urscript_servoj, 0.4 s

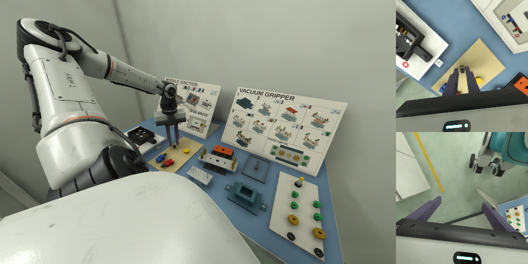R joints -1 130 27 114 -43 93 -144, 321 -310 257, 0 0 -100, 0 100 0, 128. L joints 26 126 -55 105 -62 61 64, 241 597 41, 0 0 -100, 99 -16 0, 22. Torso joints 334. Base. Head 63 33. Camera 111 79 443, 38 75 -55, 89 -46 0
servoj([-0.0091, 2.2679, 0.4793, 1.9867, -0.7556, 1.6269, -2.5203]) # right
rq_move(0) # right
servoj([0.4504, 2.1935, -0.9623, 1.8319, -1.0782, 1.0710, 1.1169]) # left
rq_move(212) # left
set_torso([0.334])
set_base([0.000, 0.000, 0.0000])
set_head([1.0976, 0.5780])

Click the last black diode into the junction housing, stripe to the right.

servoj([0.4372, 2.1695, -0.9841, 1.8346, -1.0986, 1.0328, 1.1267]) # left
rq_move(255) # left
set_base([0.000, 0.000, 0.0003])
